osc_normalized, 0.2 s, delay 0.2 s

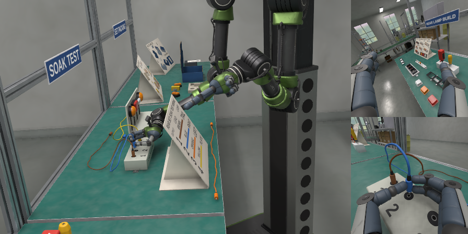R 583 -213 884, 95 25 -20, 27 -96 8, 7, tips 0 -12 129, 12 12 129, -12 11 130. L 572 463 1253, 81 58 -7, 50 -75 -43, 126, tips 0 75 145, 12 -74 147, -12 -74 147. Base. Camera 1095 1360 1556, -40 -86 -32, -89 45 -9

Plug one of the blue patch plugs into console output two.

[-0.001, 0.000, -0.031, 0.000, 0.000, 0.000, 1.00, 0.000, 0.000, 0.000, 0.000, 0.000, 0.000, 0.000, 0.000, 0.000, 0.000, 0.000, 0.000, 0.000, 0.000, 0.000, -1.00, 0.000, 0.000, 0.000, 0.000, 0.000, 0.000, 0.000, 0.000, 0.000, 0.000, 0.000, 0.000]
